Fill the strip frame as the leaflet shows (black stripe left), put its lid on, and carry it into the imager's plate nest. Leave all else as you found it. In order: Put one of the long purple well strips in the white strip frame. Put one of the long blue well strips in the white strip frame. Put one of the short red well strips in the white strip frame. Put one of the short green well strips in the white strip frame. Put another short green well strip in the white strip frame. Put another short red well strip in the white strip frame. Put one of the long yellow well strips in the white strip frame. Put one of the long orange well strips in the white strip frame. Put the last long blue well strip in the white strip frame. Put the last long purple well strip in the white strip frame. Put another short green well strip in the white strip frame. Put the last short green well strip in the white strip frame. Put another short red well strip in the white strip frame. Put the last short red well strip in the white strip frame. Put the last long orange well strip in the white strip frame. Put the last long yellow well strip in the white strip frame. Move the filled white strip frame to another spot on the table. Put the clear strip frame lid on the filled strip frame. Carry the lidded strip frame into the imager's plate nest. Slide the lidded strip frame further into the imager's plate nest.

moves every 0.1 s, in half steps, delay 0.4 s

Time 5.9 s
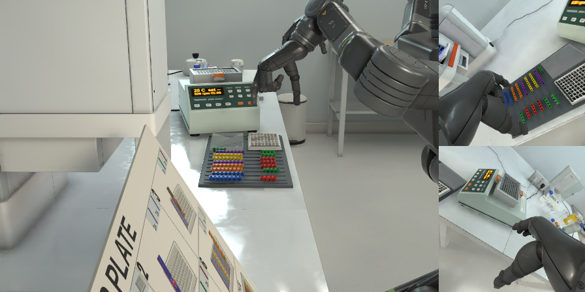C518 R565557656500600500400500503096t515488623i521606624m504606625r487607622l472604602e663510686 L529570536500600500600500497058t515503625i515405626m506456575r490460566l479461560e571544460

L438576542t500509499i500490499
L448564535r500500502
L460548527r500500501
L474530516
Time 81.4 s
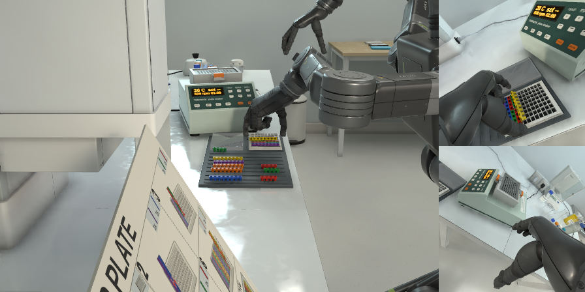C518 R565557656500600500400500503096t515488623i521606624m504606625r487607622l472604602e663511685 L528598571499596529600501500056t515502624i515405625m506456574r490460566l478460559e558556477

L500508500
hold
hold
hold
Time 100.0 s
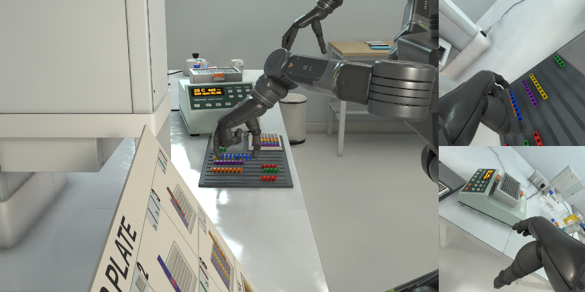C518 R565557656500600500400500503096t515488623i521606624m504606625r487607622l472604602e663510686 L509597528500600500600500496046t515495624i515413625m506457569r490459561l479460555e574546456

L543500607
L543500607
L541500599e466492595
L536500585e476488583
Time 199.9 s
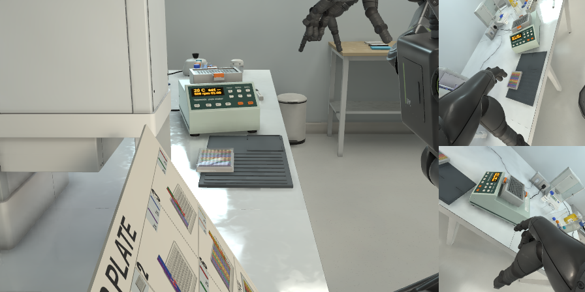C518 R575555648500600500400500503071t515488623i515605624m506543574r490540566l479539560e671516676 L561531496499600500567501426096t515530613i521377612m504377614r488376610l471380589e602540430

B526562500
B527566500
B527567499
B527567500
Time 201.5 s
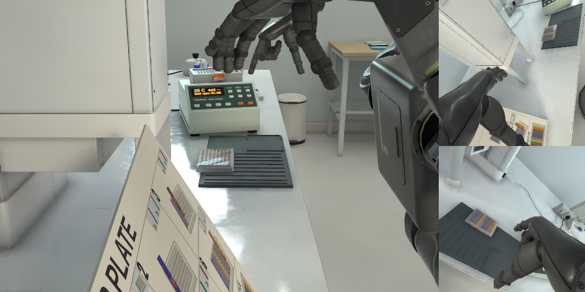C518 R532554552500600500400500504071t515488623i515605624m506543574r490540566l479539560e629517581 L517531400500600501567501426096t515530613i521377612m504377614r488376610l471380589e558539335

hold
hold
hold
hold
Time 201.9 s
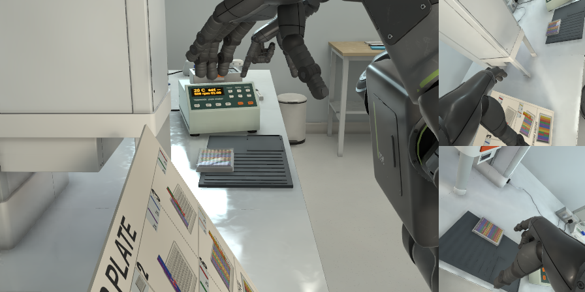C518 R527554542500600500400500504071t515488623i515605624m506543574r490540566l479539560e624517572 L513531390499600501567501426096t515530613i521377612m504377614r488376610l471380589e554539326

hold
hold
hold
hold
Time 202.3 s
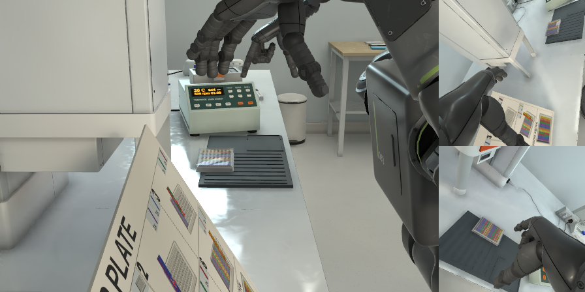C518 R528555543500600500400500504071t515488623i515605624m506543574r490540566l479539560e624516572 L513531391499600501567501426096t515530613i521377612m504377614r488376610l471380589e554539325

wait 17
R487512501496500498500t500501500i500499500
R476526501494502497500
R462546503490502495500
R449560504487504495500
R439572505483504494500
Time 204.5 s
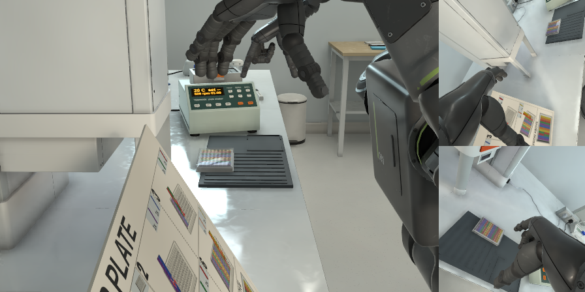C518 R528555543500600500400500504071t515488623i515605624m506543574r490540566l479539560e624516572 L513531391499600501567501426096t515530613i521377612m504377614r488376610l471380589e554539325

R433578505480504494500
R433580505480504494500
R433582505480504494500e417518534
R433582508480504494500
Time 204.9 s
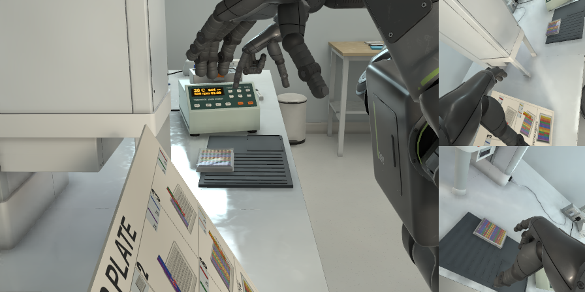C518 R521562543503600494400503505070t515489623i515604624m506543574r490540566l479539560e617516575 L513531391499600501567501426096t515530613i521377612m504377614r488376610l471380589e554539325

R437582509483504494500
R446578512485504495500
R459568514486504497500
R473552515489504497500
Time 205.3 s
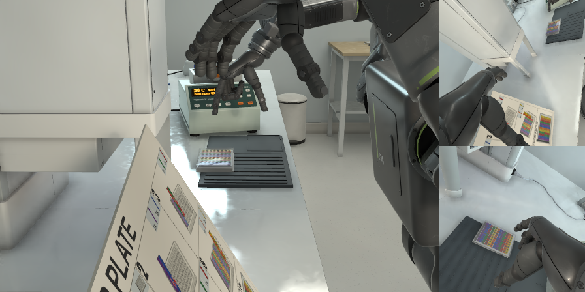C518 R509578543508598481401509507070t515489623i515604624m506543574r490540566l479539560e601518582 L513531391499600501567501426096t515530613i521377612m504377614r488376610l471380589e554539325

R481536512492504497500
R491518508
R497506503
hold
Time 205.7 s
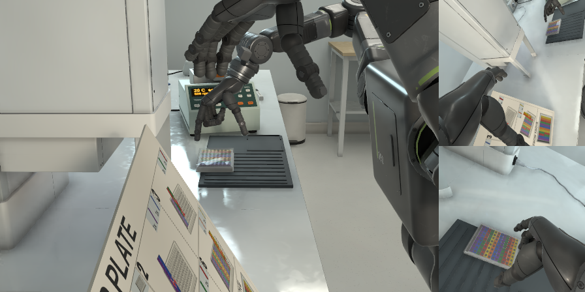C518 R499593545511595470401514508070t515489623i515604624m506543574r490540566l479539560e588527588 L513531391499600501567501426096t515530613i521377612m504377614r488376610l471380589e554539325

hold
hold
hold
hold
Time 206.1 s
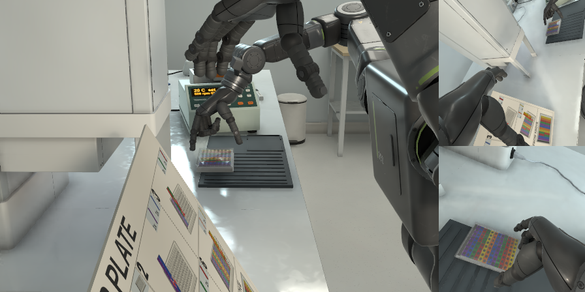C518 R496598547512593466402516509070t515489623i515604624m506543574r490540566l479539560e586531590 L513531391499600501567501426096t515530613i521377612m504377614r488376610l471380589e554539325

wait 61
R501512499500498500500
R503526497e493506501
R503534497500498500500e494508503
R501528499e493506501
R500516500
hold
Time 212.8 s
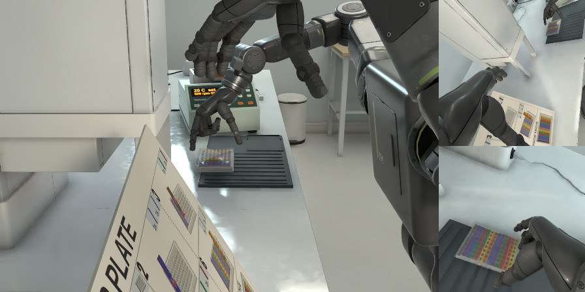C518 R496598547512593466402516509070t515489623i515604624m506543574r490540566l479539560e586532590 L513531391499600501567501426096t515530613i521377612m504377614r488376610l471380589e554539325

hold
hold
hold
hold
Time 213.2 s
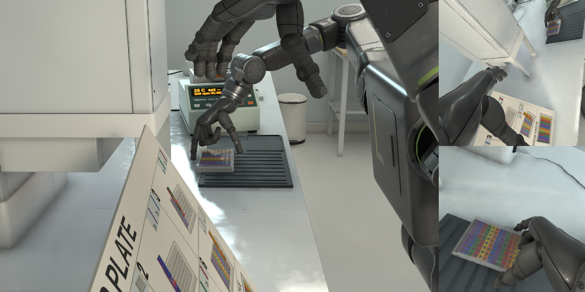C518 R497604546513593466402516508070t515489623i515604624m506543574r490540566l479539560e584533590 L513531391499600501567501426096t515530613i521377612m504377614r488376610l471380589e554539325

hold
Rt500510502i500489502
hold
Rt500509501
Rt500501500i500499500
Rt500511502i500488502m500500499r500501499l500500499
Rt501523502i501475501m500500497r500500497l501500497
Rt501535500i502465499
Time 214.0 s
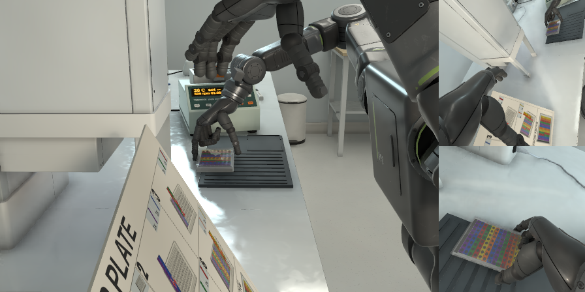C518 R496604546512593466402516508059t515495624i515596625m506543574r490540566l479539560e584533590 L513531391499600501567501426096t515530613i521377612m504377614r488376610l471380589e554539325

Ri502467498m500500497r500500497
R501496499t501535499m500500497r500500497l501500497
R501490499m500500497r500500497
R500476497m500500497r500500497
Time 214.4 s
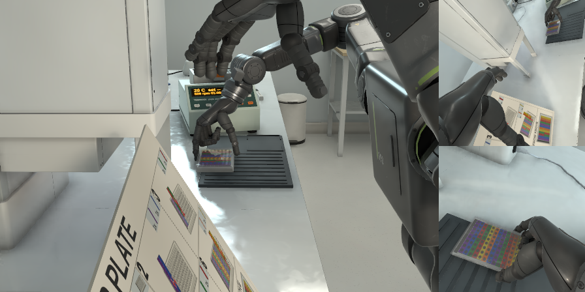C518 R496604546512593466402516508057t515497625i515594626m506543573r490540565l479539559e584533590 L513531391499600501567501426096t515530613i521377612m504377614r488376610l471380589e554539325

R499458493m500500497r500500497l500500498
R500454492
R500470494t502534499m500500497r500501497l500501498
hold
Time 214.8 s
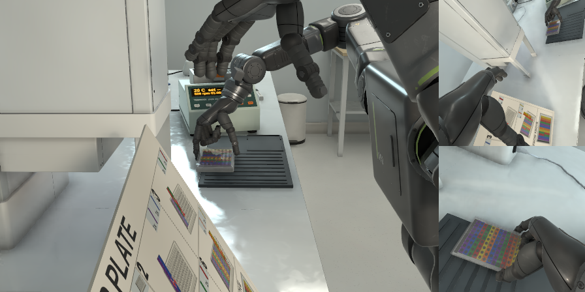C518 R497604546513593466402516508055t515497625i515593626m506543569r490540561l479539555e584533590 L513531391499600501567501426096t515530613i521377612m504377614r488376610l471380589e554539325

R500498500
Rm500501498r499501499l500501499
R501496499499500501500
R507478499
